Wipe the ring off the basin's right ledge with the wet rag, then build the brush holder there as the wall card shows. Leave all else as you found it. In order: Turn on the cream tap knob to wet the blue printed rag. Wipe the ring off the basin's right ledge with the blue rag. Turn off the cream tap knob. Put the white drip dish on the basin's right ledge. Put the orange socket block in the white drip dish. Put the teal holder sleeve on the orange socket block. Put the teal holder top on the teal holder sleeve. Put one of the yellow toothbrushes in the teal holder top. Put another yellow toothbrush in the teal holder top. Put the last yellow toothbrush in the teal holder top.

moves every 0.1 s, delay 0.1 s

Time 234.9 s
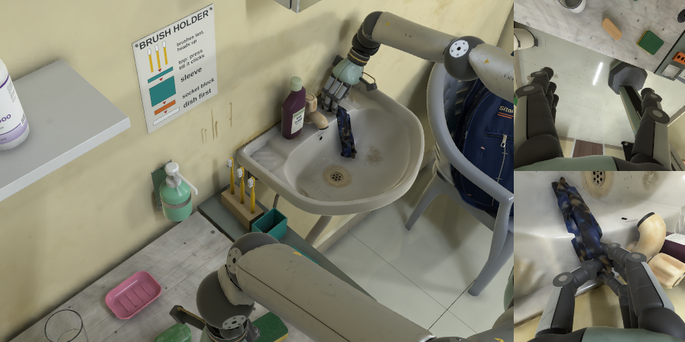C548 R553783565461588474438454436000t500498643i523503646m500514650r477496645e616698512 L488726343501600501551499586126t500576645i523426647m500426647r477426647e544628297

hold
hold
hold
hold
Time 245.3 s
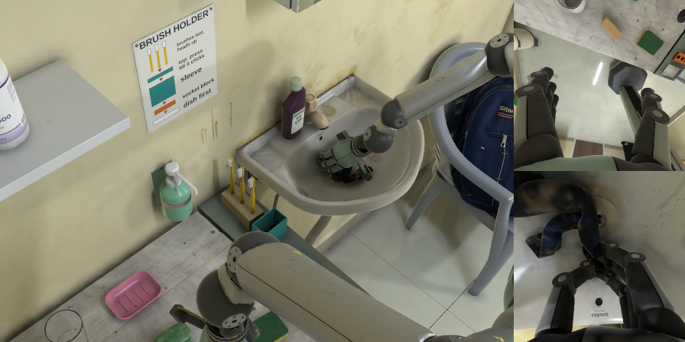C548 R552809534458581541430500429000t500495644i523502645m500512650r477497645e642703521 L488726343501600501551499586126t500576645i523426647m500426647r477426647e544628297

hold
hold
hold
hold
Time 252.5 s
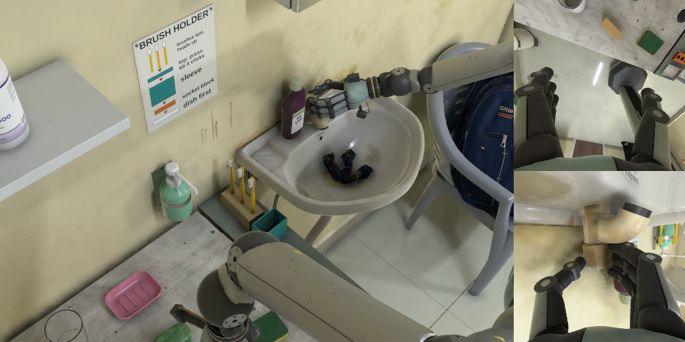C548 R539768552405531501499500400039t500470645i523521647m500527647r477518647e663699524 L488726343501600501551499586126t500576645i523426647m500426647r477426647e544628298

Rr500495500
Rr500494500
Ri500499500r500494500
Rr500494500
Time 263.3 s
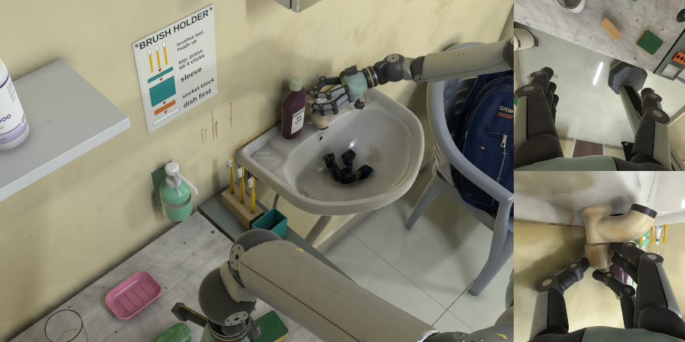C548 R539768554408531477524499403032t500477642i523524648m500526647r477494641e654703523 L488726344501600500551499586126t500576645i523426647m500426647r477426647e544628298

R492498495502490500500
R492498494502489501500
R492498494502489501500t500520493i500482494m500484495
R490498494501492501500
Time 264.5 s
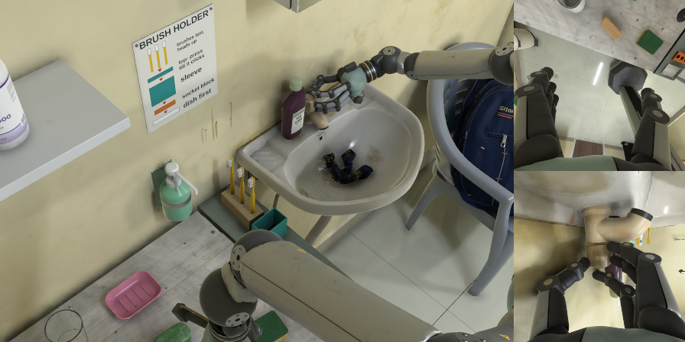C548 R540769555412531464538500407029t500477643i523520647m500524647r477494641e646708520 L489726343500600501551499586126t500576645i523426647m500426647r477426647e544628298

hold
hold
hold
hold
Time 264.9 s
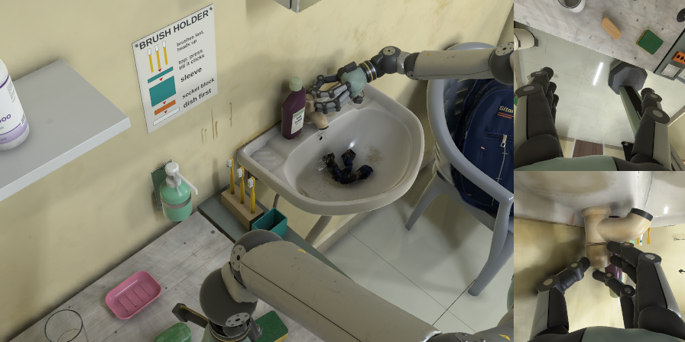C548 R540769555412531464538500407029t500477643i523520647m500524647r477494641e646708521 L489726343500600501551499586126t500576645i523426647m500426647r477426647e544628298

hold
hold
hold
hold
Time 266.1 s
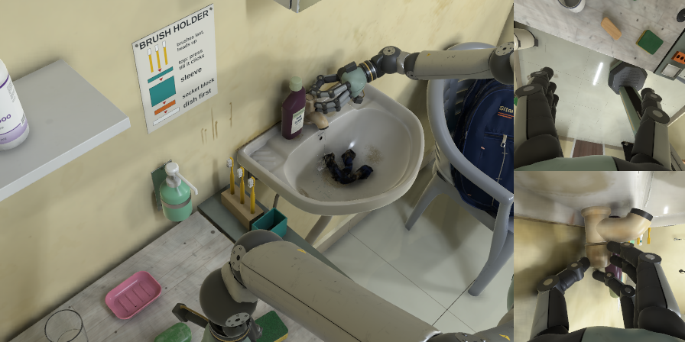C548 R540769555412531464538500407029t500477643i523520647m500524647r477494641e646708521 L489726343500600501551499586126t500576645i523426647m500426647r477426647e544628298

hold
hold
hold
hold
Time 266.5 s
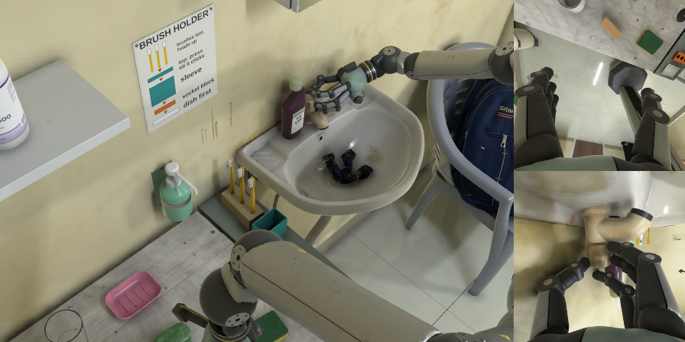C548 R540769555412531464538500407029t500477643i523520647m500524647r477494641e646708521 L489726343500600501551499586126t500576645i523426647m500426647r477426647e544628298

hold
hold
hold
hold
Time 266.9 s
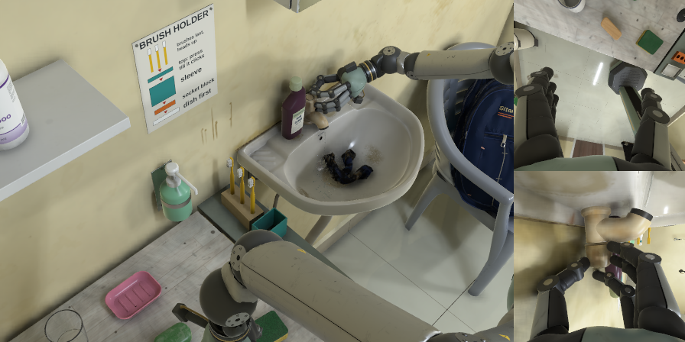C548 R540769555412531464538500407029t500477643i523520647m500524647r477494641e646708521 L489726343500600501551499586126t500576645i523426647m500426647r477426647e544628298

hold
hold
hold
hold
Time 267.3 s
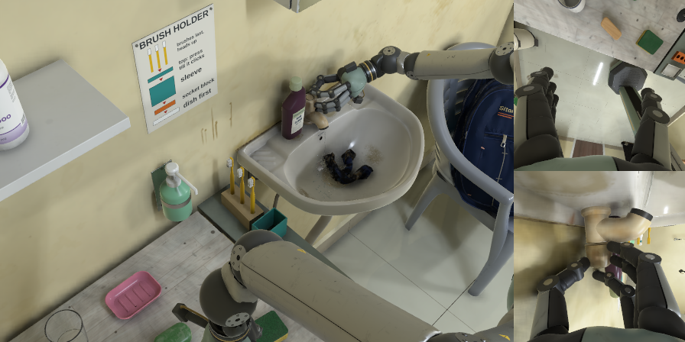C548 R540769555412531464538500407029t500477643i523520647m500524647r477494641e646708521 L489726343500600501551499586126t500576645i523426647m500426647r477426647e544628298

hold
hold
hold
hold
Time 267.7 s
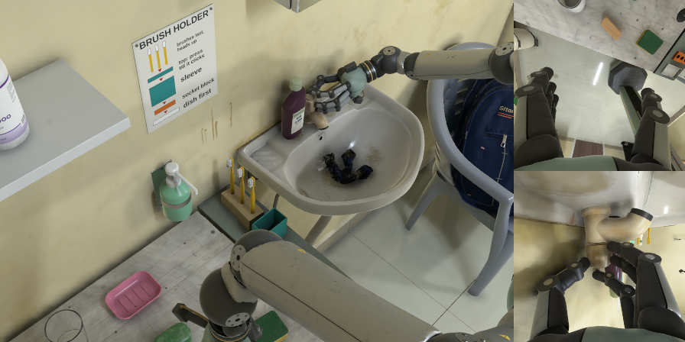C548 R540769555412531464538500407029t500477643i523520647m500524647r477494641e646708521 L489726343500600501551499586126t500576645i523426647m500426647r477426647e544628298

hold
hold
hold
hold
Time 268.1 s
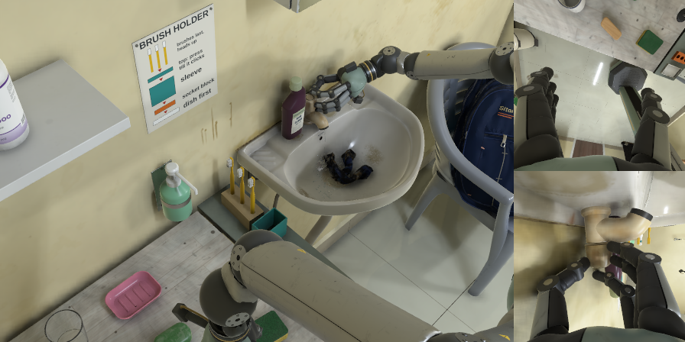C548 R540769555412531464538500407029t500477643i523520647m500524647r477494641e646708521 L489726343500600501551499586126t500576645i523426647m500426647r477426647e544628298

hold
hold
hold
hold
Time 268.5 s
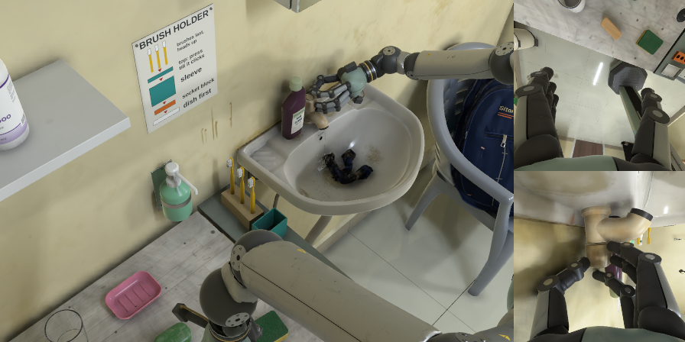C548 R540769555412531464538500407029t500477643i523520647m500524647r477494641e646708521 L489726343500600501551499586126t500576645i523426647m500426647r477426647e544628298

hold
hold
hold
hold
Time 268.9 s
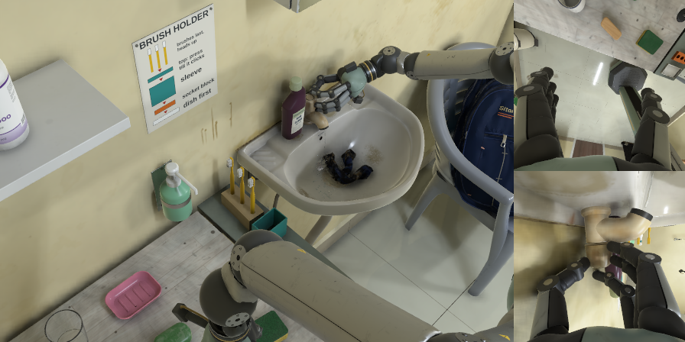C548 R540769555412531464538500407029t500477643i523520647m500524647r477494641e646708521 L489726343500600501551499586126t500576645i523426647m500426647r477426647e544628298

hold
hold
hold
hold
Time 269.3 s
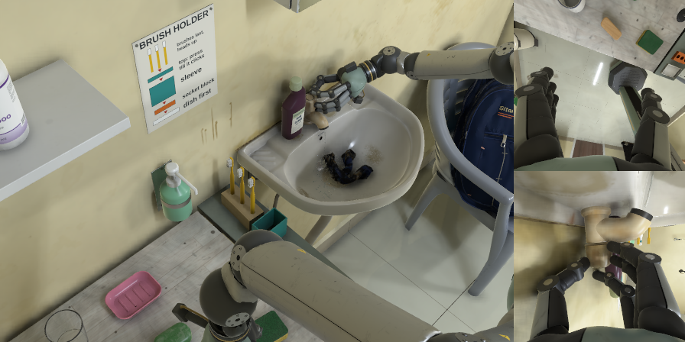C548 R540769555412531464538500407029t500477643i523520647m500524647r477494641e646708521 L489726343500600501551499586126t500576645i523426647m500426647r477426647e544628298

hold
hold
hold
hold
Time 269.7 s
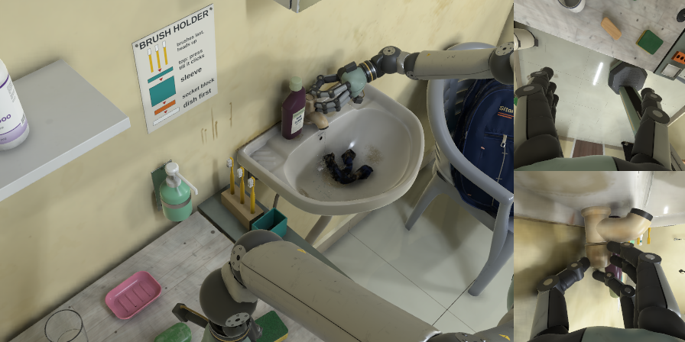C548 R540769555412531464538500407029t500477643i523520647m500524647r477494641e646708521 L489726343500600501551499586126t500576645i523426647m500426647r477426647e544628298

hold
hold
hold
hold
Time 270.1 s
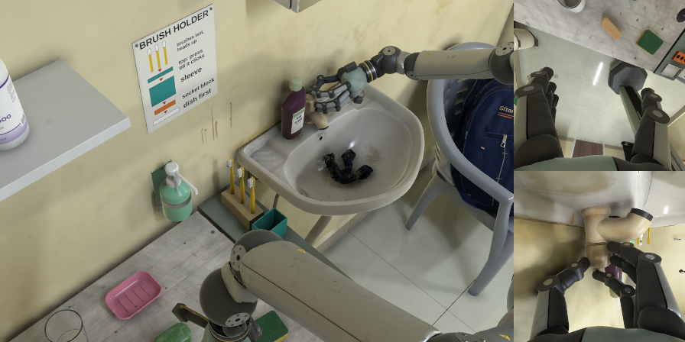C548 R540769555412531464538500407029t500477643i523520647m500524647r477494641e646708521 L489726343500600501551499586126t500576645i523426647m500426647r477426647e544628298

hold
hold
hold
hold
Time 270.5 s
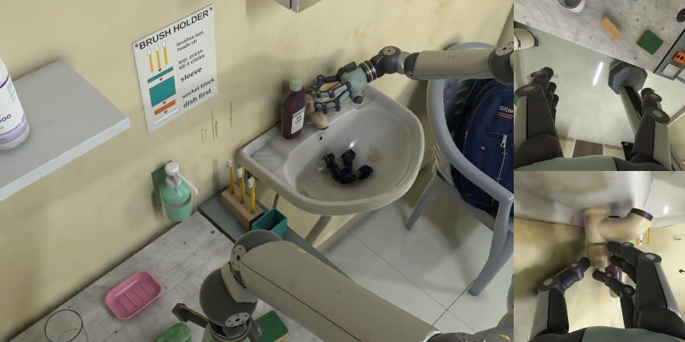C548 R540769555412531464538500407029t500477643i523520647m500524647r477494641e646708521 L489726343500600501551499586126t500576645i523426647m500426647r477426647e544628298

hold
hold
hold
hold
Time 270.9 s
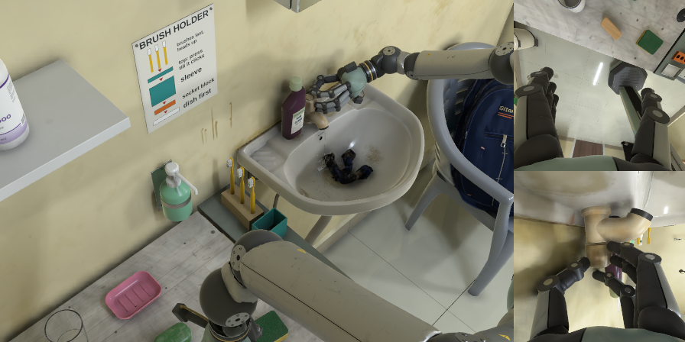C548 R540769555412531464538500407029t500477643i523520647m500524647r477494641e646708521 L489726343500600501551499586126t500576645i523426647m500426647r477426647e544628298

hold
hold
hold
hold
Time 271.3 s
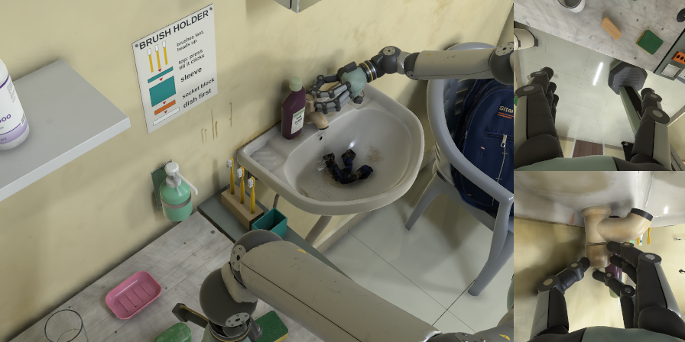C548 R540769555412531464538500407029t500477643i523520647m500524647r477494641e646708521 L489726343500600501551499586126t500576645i523426647m500426647r477426647e544628298

hold
hold
hold
hold
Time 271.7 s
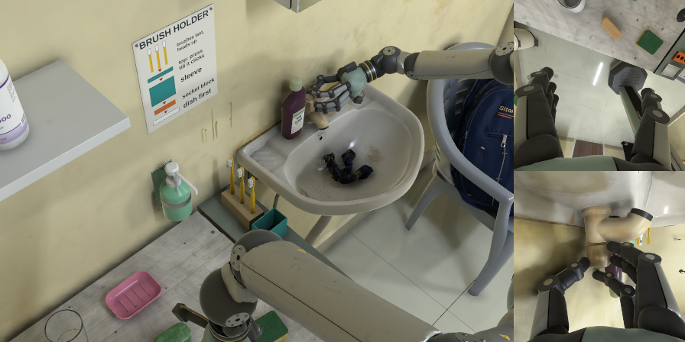C548 R540769555412531464538500407029t500477643i523520647m500524647r477494641e646708521 L489726343500600501551499586126t500576645i523426647m500426647r477426647e544628298

hold
hold
hold
hold
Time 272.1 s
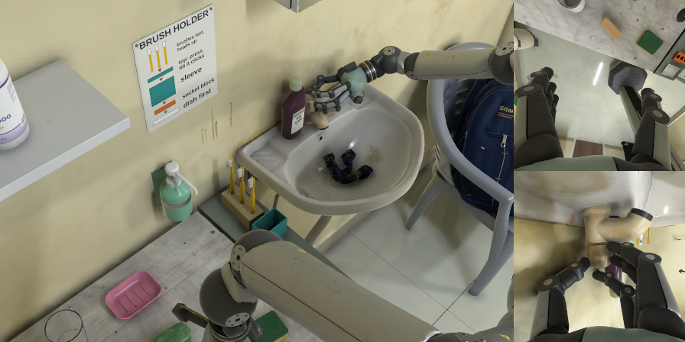C548 R540769555412531464538500407029t500477643i523520647m500524647r477494641e646708521 L489726343500600501551499586126t500576645i523426647m500426647r477426647e544628298

hold
hold
hold
hold
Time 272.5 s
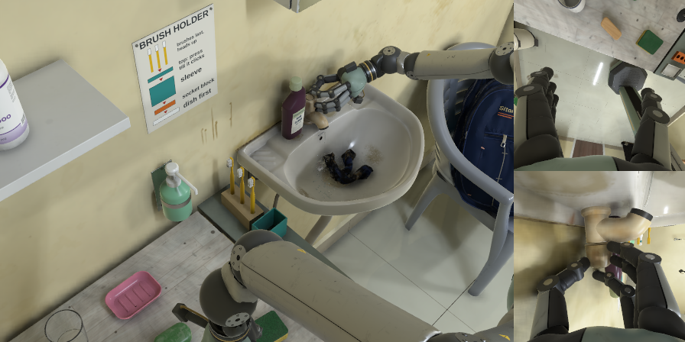C548 R540769555412531464538500407029t500477643i523520647m500524647r477494641e646708521 L489726343500600501551499586126t500576645i523426647m500426647r477426647e544628298

hold
hold
hold
hold
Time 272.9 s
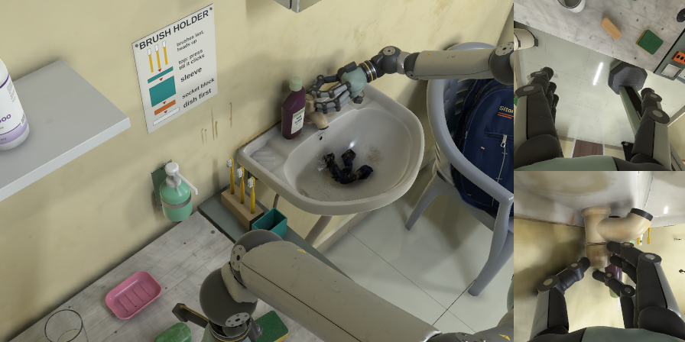C548 R540769555412531464538500407029t500477643i523520647m500524647r477494641e646708521 L489726343500600501551499586126t500576645i523426647m500426647r477426647e544628298

hold
hold
hold
hold
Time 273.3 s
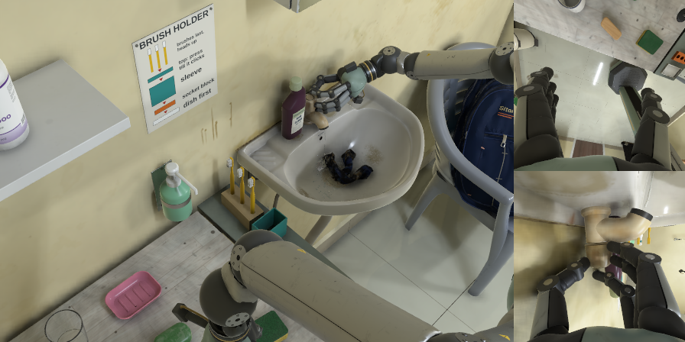C548 R540769555412531464538500407029t500477643i523520647m500524647r477494641e646708521 L489726343500600501551499586126t500576645i523426647m500426647r477426647e544628298

hold
R490498493t500514495i500491497m500491497
R491498494t500503499i500498499m500498499
R493498495t500499500i500501500m500501500
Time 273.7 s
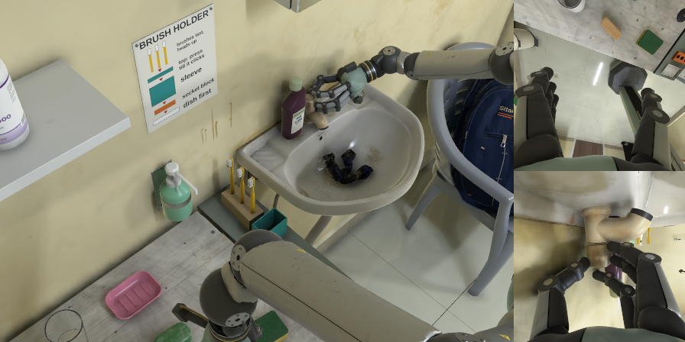C548 R540769555412531464538500407029t500477643i523520647m500524647r477494641e646708521 L489726343500600501551499586126t500576645i523426647m500426647r477426647e544628298

R494498495r500501500
R497498497i500502500m500501500r500502500
R499498498
R501498499t500500499
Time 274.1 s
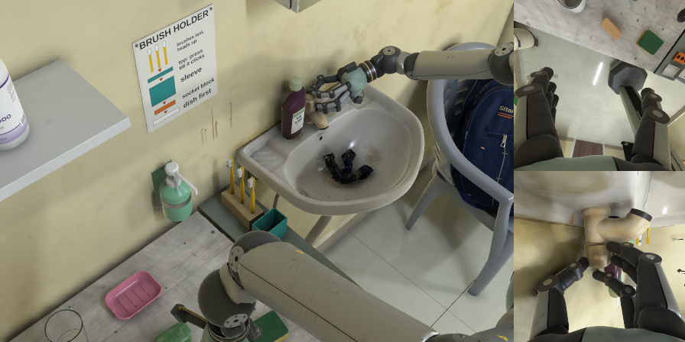C548 R540769555412530463539500408032t500475644i523519646m500525647r477495641e646709520 L488726343501600501551499586126t500576645i523426647m500426647r477426647e544628298

R504498501500497499500i500503501m500499500
R507498501500501500500m500498500
R509498501500505500500m500497500
R508497498500508500500t500501499m500497500
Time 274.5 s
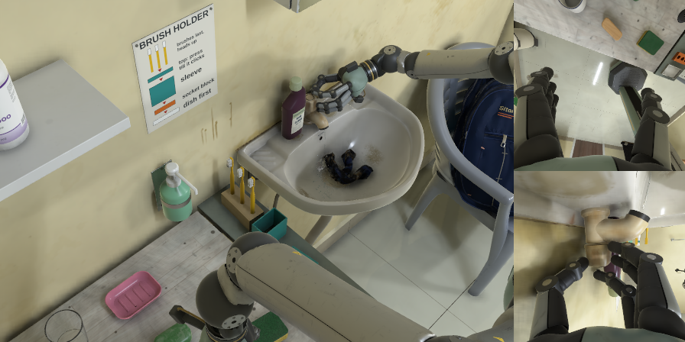C548 R541769555412530463539501408032t500475644i523522647m500525647r477496641e648708521 L488726343501600501551499586126t500576645i523426647m500426647r477426647e544628297

R505497496500509500500t500501500r500503501
R503498495500509500500t500500501r500511504e511489503
R502499495500509500500r500516505
R501499496500510500500t500500502r500518504
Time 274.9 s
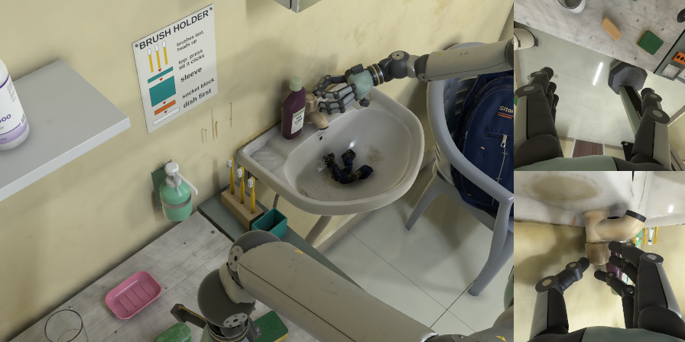C548 R544768555408531475526500404028t500476643i523522647m500522647r477499642e656702523 L488726343501600501551499586126t500576645i523426647m500426647r477426647e544628297

R501500496500510500500t500501501r500517502
R502499496500510500500r500512501
R502499495500510500500
R501499495500510500500
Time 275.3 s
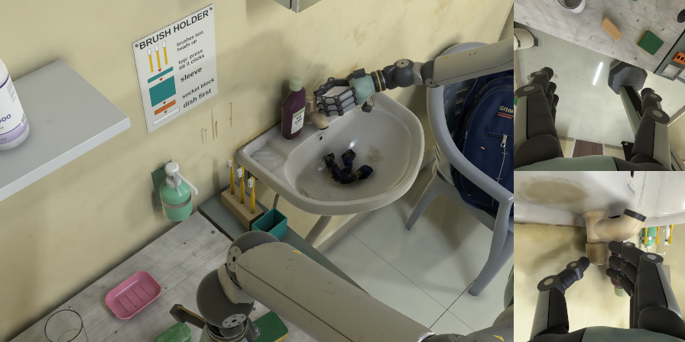C548 R544768554405531489512500401028t500476645i523522647m500522647r477518646e662698524 L488726343501600501551499586126t500576645i523426647m500426647r477426647e544628297

R501499495500510500500i500501500
R500500495500510500500
R500500496500509500500
R498500498500505500500
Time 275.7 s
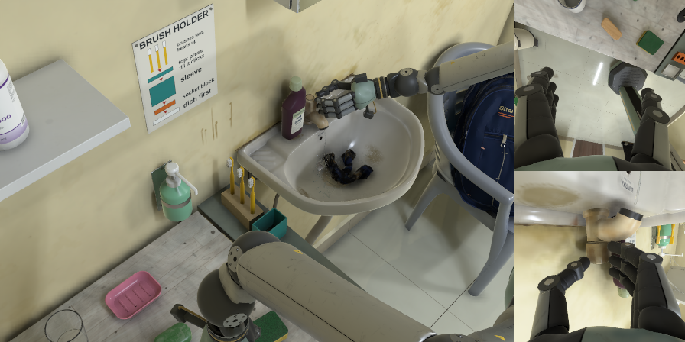C548 R544768552405531504496500400028t500476645i523520646m500522647r477521646e667697524 L488726343501600501551499586126t500576645i523426647m500426647r477426647e544628298

R494500499500502500500i500503501
R493500499i500504501
R495500499
R498500499i500504501
